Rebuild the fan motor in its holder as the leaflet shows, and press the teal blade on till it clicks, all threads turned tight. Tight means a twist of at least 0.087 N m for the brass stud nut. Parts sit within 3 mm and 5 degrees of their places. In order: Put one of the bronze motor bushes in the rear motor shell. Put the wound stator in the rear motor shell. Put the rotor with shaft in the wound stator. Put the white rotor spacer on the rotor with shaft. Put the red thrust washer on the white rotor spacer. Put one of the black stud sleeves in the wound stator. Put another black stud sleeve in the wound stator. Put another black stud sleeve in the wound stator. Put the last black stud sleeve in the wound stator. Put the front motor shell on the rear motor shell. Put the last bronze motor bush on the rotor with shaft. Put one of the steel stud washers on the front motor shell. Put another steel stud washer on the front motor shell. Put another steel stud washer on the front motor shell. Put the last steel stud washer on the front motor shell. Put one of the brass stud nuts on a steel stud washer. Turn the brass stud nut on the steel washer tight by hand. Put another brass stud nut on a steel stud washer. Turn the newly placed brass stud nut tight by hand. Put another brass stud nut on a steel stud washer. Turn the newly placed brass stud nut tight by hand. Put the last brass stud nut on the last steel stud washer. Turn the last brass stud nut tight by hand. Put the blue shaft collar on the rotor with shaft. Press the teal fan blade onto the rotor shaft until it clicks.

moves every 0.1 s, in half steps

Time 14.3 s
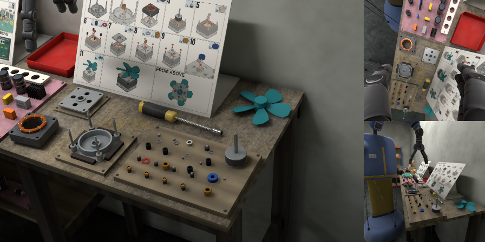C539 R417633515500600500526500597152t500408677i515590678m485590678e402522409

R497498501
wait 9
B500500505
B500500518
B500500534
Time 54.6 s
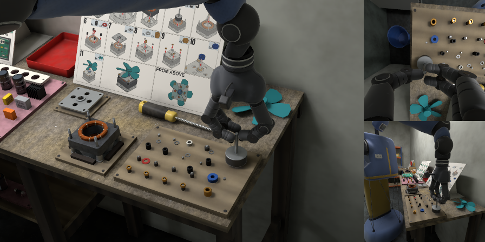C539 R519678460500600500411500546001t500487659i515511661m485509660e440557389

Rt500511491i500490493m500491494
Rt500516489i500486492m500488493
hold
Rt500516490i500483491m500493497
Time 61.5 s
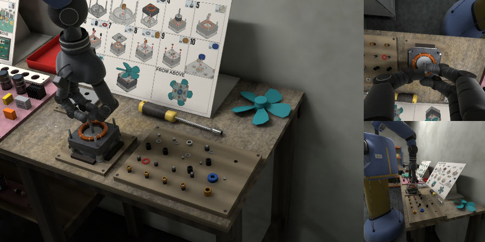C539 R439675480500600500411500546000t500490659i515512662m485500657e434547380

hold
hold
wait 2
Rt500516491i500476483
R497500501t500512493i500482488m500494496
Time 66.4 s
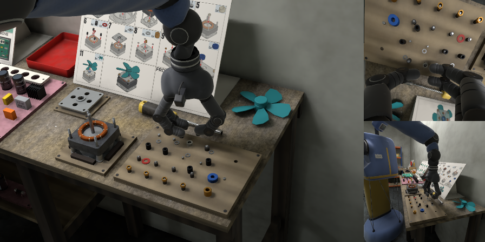C539 R494687476500600500404500526017t500479659i515519660m485518660e440557390

R494516499
R496518500
R497512501
R499506502
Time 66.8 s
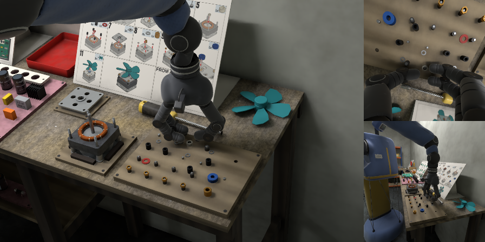C539 R493691476500600500404500526017t500479659i515519660m485518660e441559390

R497504501
R497502501
R497502501
hold
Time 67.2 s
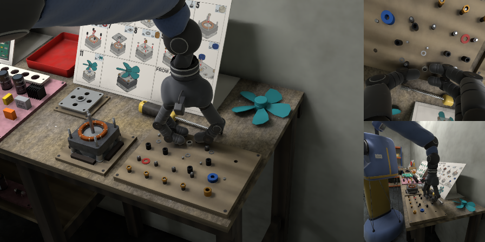C539 R493692476500600500404500526017t500479659i515519660m485518660e441560390

Rt500505500i500495500m500495500
hold
Rt500505500i500495500m500495500
Rt500504500i500495500m500495500
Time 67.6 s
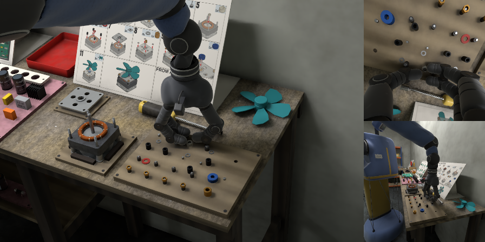C539 R493692476500600500404500527007t500484659i515514660m485514660e441560390

Rt500504500i500495500m500495500
Ri500495500m500495500
Rt500500499i500498499m500500499
Rt500502498i500497497m500500499
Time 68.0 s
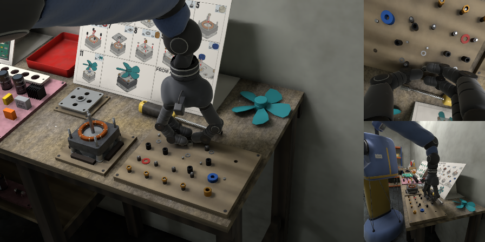C539 R493692476500600500404500527003t500485659i515513661m485510660e441560390

hold
Rt500503498i500496498m500498500
hold
Rm500499500
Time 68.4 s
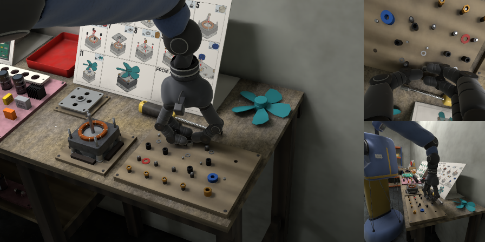C539 R493692476500600500404500526003t500485659i515513661m485508659e441560390

hold
R499492502
R499482502
R494470503
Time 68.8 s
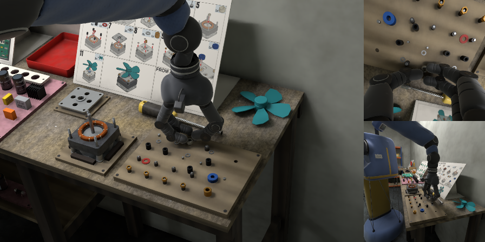C539 R493689476500600500404500527003t500485659i515513661m485508659e441559390

R482462504
R462456507e489472492
R436452509e485466485
R415450510e484466480
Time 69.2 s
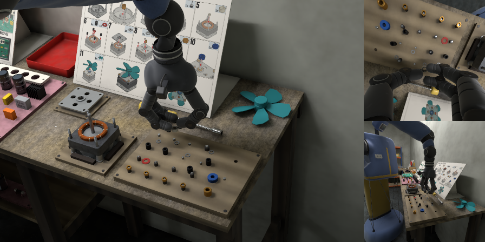C539 R483680477501600500404501527003t500485659i515513661m485508659e438553387

R402452513e483468477
R397452514e483470481
R396452516e484472484
R401454514e484474487
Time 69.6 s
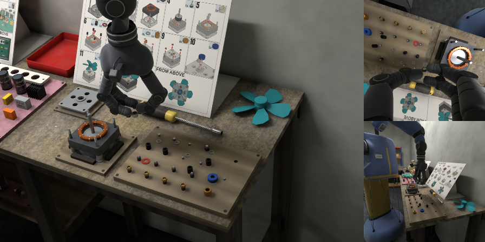C539 R461670479501600500404501526003t500485659i515513661m485509659e434545382

R408458514e487476491
R418464512e489480494
R431472510e492484498
R445482509e496492500
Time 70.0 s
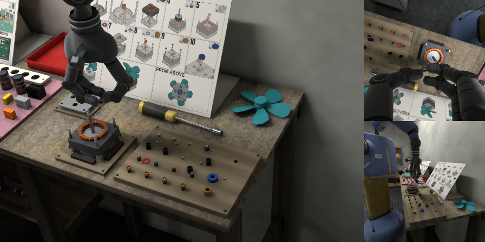C539 R446664481501600500404501527003t500485659i515513661m485509659e431539381

R457494508499502502500
R469504506
R482508504
R492508502501500503500
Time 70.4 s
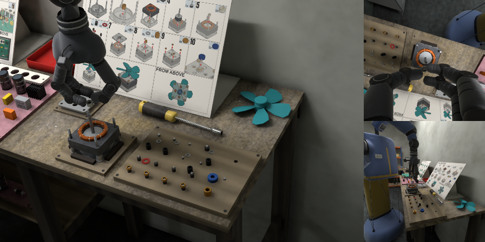C539 R440665482501600500404501527003t500485659i515513661m485509659e431539381

R496506503
R496504503
R496504503
hold
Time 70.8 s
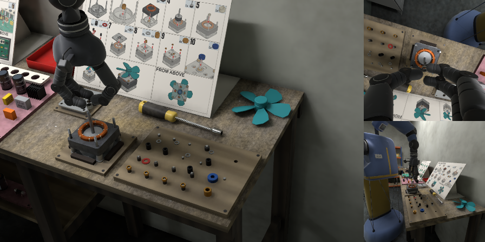C539 R439666482500600500404500527003t500485659i515513661m485509659e431540381

hold
hold
R499498502
hold
Rt500502500i500495497
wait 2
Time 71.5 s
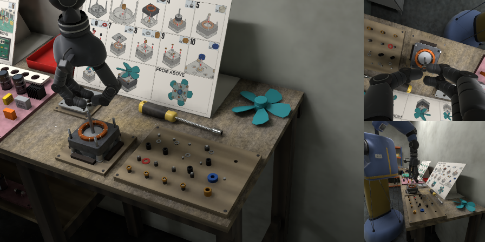C539 R440666482500600500404500527003t500485660i515513661m485509659e431540381

R496498498
R496498495
R495500493
R495502493
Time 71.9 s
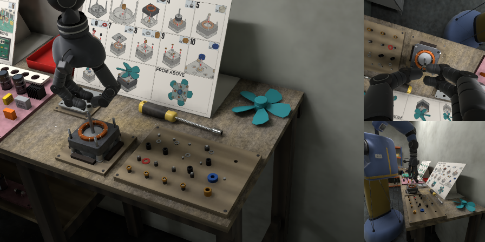C539 R439667481500600500404500527003t500485660i515512660m485509659e431541380

R496504495
R496506498
R497508501
R496510503t500503497
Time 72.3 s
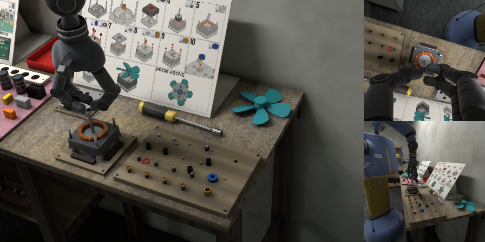C539 R439668480500600500404500527003t500485660i515512660m485509659e432542379

R496510503
R497508501
R499508502e502504501
R499508502
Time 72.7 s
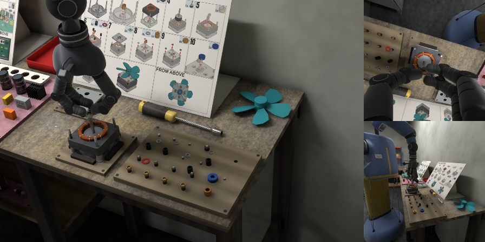C539 R439671480500600500404499527003t500485659i515513660m485509659e432543380

R499508502
R499510502
R499510502
R498510504
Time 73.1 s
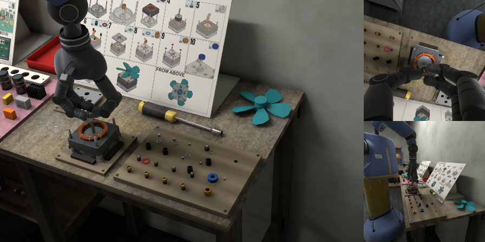C539 R439673480500600500404500527003t500485659i515513661m485509659e433544380

R496510503
R496510503
R497508501
R499508502
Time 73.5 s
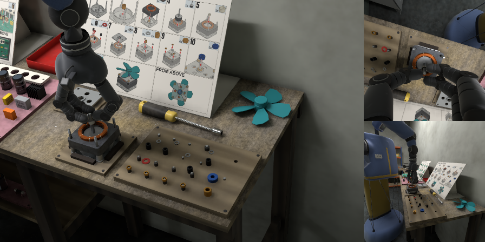C539 R439676480500600500404500527003t500485659i515513661m485509659e434546381

R499508502
R498510504
R498508504
R497508501
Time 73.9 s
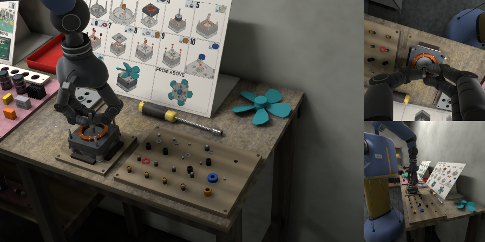C539 R439678480500600500404500527003t500485659i515513661m485509659e435548381

R497508501
R497510501
R499510502
R499510502
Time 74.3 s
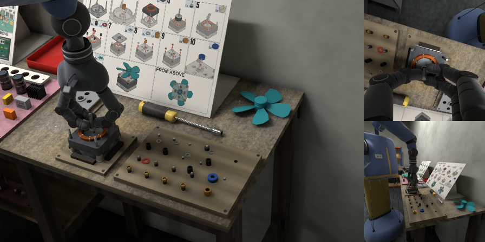C539 R439681480500600500404500527003t500485659i515513661m485509659e436549382

R497506501
R497502501
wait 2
R499496502t500501500i500498499
Rt500500499i500499500
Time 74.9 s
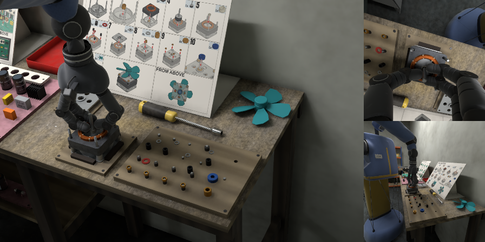C539 R439682480500600500404500527003t500485659i515513661m485508659e436550382

Rt500498500i500502500m500502500
Rt500497500i500503500m500503500
Rt500495500i500505500m500505500
Rt500497500m500506500
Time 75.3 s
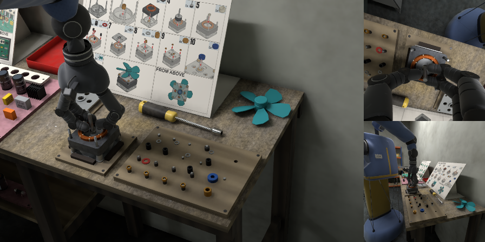C539 R439682480500600500404500527007t500483659i515515661m485510659e436550382

Rt500499500i500502500m500506501
Ri500500499
R496494503
R498478504e494484499
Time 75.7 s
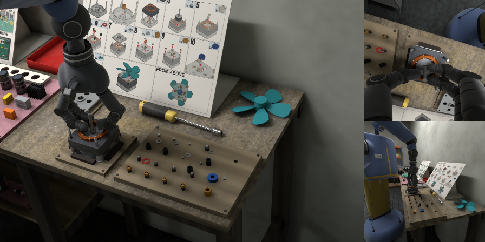C539 R439681480500600500404500527013t500481659i515517660m485517660e436550382

R499460502
R497438501
R500426500500502500500t500496500i500504500m500504500
R509432500496514503500t500488501i500512500m500513500
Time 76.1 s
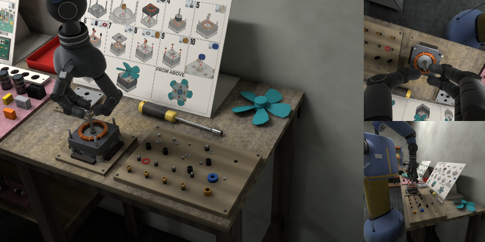C539 R439670480500600501404500528014t500480659i515518660m485518660e432542379

R521450495494530506500t500482503i500520505m500520505e489480496
R533474493495546509500t500481511i500521515m500521515e499502497
R542494489494558511500t500484515e510522494
R546506486495564513500m500506508e516536488
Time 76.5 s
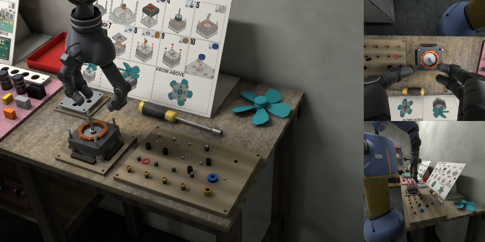C539 R444663479495600498414496552055t500461666i515539670m485539670e431542379

R544510485497566514500i500505504m500505504e515542481
R545510484500566513500e514546474
R544510485500566513500
R544510485502566513500t500498500
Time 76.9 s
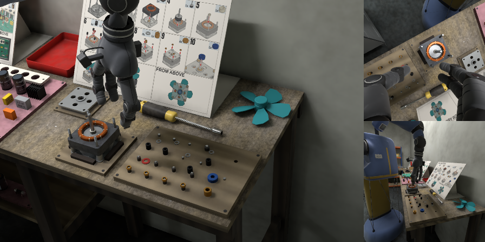C539 R455665475483599502450490586068t500455675i515545676m485546677e434551373

R543512484504566514500
R545510481505564512500
R544508483508564511500e497558435
R543510484509566509500e492560427
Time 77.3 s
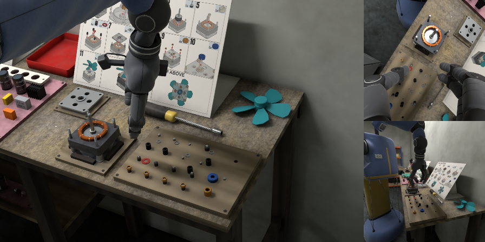C539 R466668471477596518505483598070t500453676i515546677m485546677e435563361

R541510484511566508500e487560427
R540510485511562506500
R537512486511556504500
R529516488510546503500
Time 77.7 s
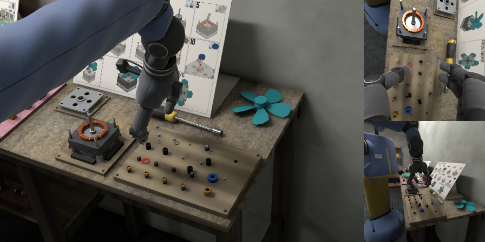C539 R475671468484593534549478584070t500453676i515546677m485546677e432575346

R521520491508536502500
R513524498505524498500
R507524499504516497500
R500520500503508499500
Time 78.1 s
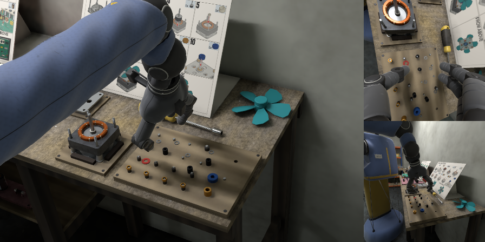C539 R479676467490591541566475571070t500453676i515546677m485546677e431583340

R500514500e498508495
R499510502e502506501
R497506501e502510501
R497504501e501510498
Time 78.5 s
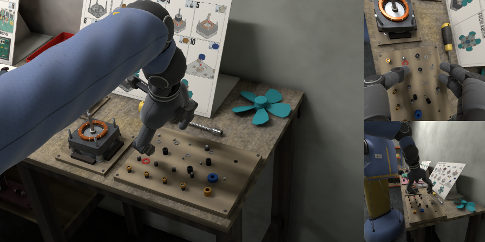C539 R480679467491591541566475570070t500453676i515546677m485546677e431584339

R497502501e500504500
hold
hold
hold
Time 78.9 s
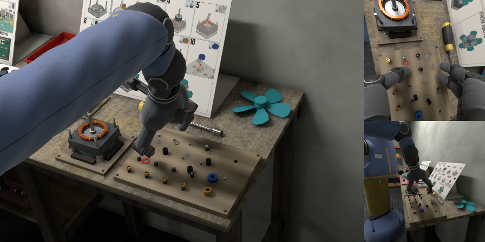C539 R480679467491591541566475570070t500453676i515546677m485546677e430584339

hold
hold
R490504510500502500500
R482512520
R483518518
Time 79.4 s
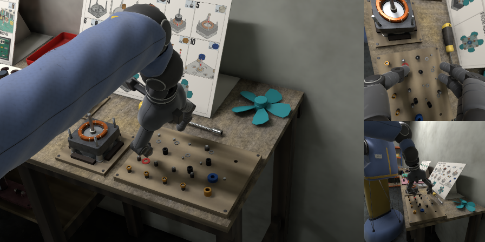C539 R478681469491591541567475570070t500453676i515546677m485546677e431585340

R489516512
R493510505
hold
hold
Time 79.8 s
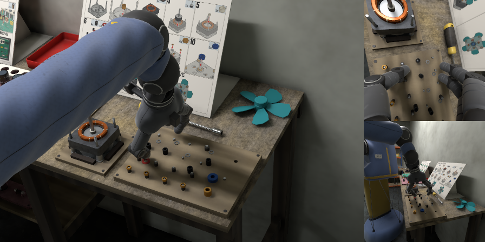C539 R477684470491591541567475570070t500453676i515546677m485546677e431587340

hold
R498500504
R498502504
R497504501
R497502501
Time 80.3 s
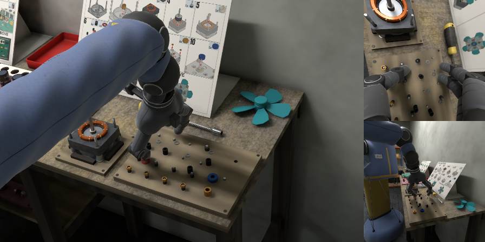C539 R477685470491591542567475570070t500453676i515546677m485546677e432588340

R497502501
R499502502
R499502502
R497498501
hold
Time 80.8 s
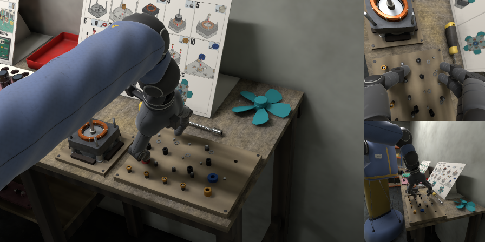C539 R477685470491591541567475570070t500453675i515546677m485546677e432588340

hold
Rt500500499
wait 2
R499498502500504500500
R499498502499508502500t500500501
R502498496
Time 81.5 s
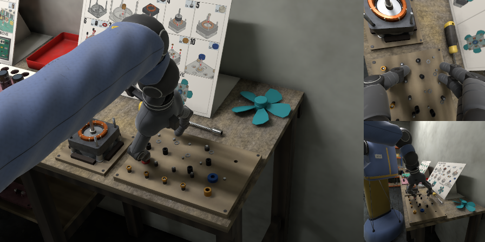C539 R477685470491591542569475568070t500453675i515546677m485546677e432589340

R503496490
R500496484
R493498480
R489498478
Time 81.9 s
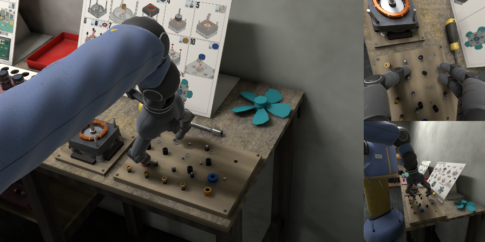C539 R477685466492591542570475568070t500453676i515546677m485546677e430589337

R487498477
R490498476
R490498476
R489498478
